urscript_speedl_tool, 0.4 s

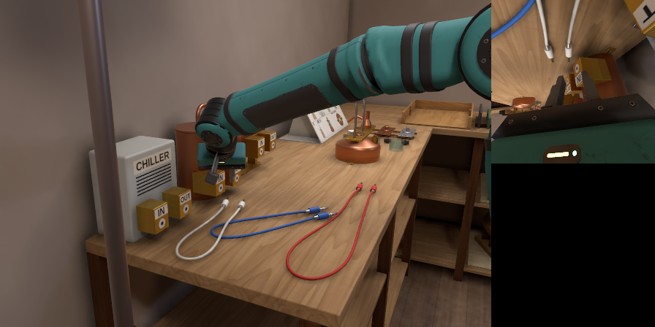R -60 350 1026, -2 76 65, -100 0 -2, 32. Camera 443, 0 29 96, 100 1 0

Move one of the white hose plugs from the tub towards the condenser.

speedl(in_tool([0.029, -0.007, 0.025, 0.02, 0.02, 0.02]), a=5)
rq_move(182)
